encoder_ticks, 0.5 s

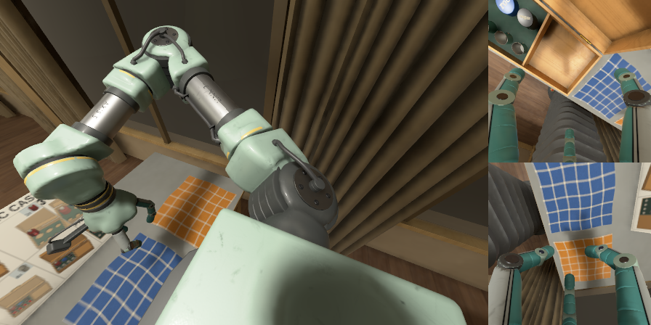R joints 113 31 -114 127 -104 82 -73, 379 -118 1095, 0 0 -100, 76 -65 0, 55, tips 0 -36 146, 31 18 146, -31 18 146. L joints 86 58 -82 120 -129 116 -1, 420 282 1083, 0 0 -100, 91 -41 0, 142, tips 0 82 147, 71 -41 147, -71 -41 147. Torso joints 483. Base. Head -67 46. Camera 58 -72 1521, 27 -64 -72, -92 -39 0
3337,2399,750,3493,865,2982,1223,55,0,-36,146,31,18,146,-31,18,146,3026,2708,1113,3412,586,3373,2035,142,0,82,147,71,-41,147,-71,-41,147,483,0,0,2048,1288,2569

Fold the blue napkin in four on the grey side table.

3329,2397,745,3494,856,2975,1231,55,0,-35,146,31,18,146,-31,18,146,3016,2709,1113,3413,581,3366,2040,142,0,82,147,71,-41,147,-71,-41,147,433,0,0,2048,1289,2568
